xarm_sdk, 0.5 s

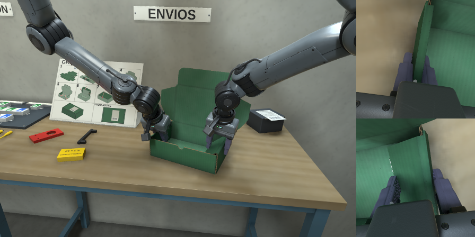R 366 -178 50, 25 10 -96, -2 -99 -11, 52. L 364 37 33, 50 -1 -86, -1 -100 0, 13. Base. Camera -318 -326 435, 84 37 -38, 42 -91 3
right.set_servo_cartesian([365.6, -177.7, 50.4, -173.6, -14.1, -2.5])
right.set_gripper_position(474)
left.set_servo_cartesian([364.1, 36.8, 32.7, -179.9, -30.2, -0.8])
left.set_gripper_position(117)
base.move(0.0, 0.0, 0.0)

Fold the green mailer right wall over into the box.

right.set_servo_cartesian([364.6, -173.9, 49.4, -172.6, -14.1, -2.8])
right.set_gripper_position(528)
left.set_servo_cartesian([363.2, 37.7, 27.5, -179.9, -29.7, -0.7])
left.set_gripper_position(70)
